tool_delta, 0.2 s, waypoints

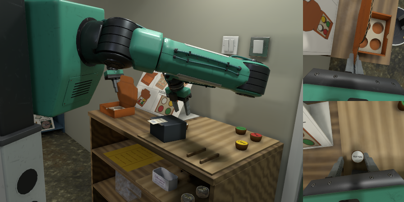R 152 320 1120, 28 92 26, 68 0 -73, 57. L -194 310 1482, 25 91 -32, -78 -1 -62, 2. Base. Camera 1216, 1 24 97, 100 -3 0

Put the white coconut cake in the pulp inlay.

R500501500500500499500 L500500500500500500503 B500500500
